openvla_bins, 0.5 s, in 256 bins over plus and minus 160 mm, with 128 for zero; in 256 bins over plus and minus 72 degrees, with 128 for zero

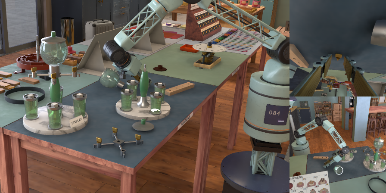R -2 -86 2198, 44 40 80, -79 -26 56, 44. Camera 738, 5 -93 -36

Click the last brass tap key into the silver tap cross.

128 129 129 127 128 128 28
